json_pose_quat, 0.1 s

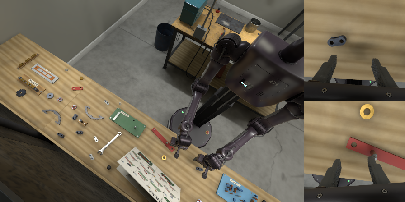R 491 -76 899, 0 0 -100, 38 -93 0, 50. L 467 118 900, -1 0 -100, 13 -99 0, 66. Base. Camera 800 -186 1967, -38 -20 -90, -66 75 11
{"right": {"position": [0.491, -0.076, 0.899], "rotation": [0.001, -0.981, -0.194, 0.002], "gripper": 0.050}, "left": {"position": [0.467, 0.118, 0.900], "rotation": [0.000, -0.998, -0.066, 0.003], "gripper": 0.066}, "base": [0.000, 0.000, 0.000]}

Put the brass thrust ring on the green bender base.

{"right": {"rotation": [0.000, -0.981, -0.194, 0.003]}, "left": {"position": [0.467, 0.119, 0.900]}, "base": [0.032, -0.035, 0.064]}
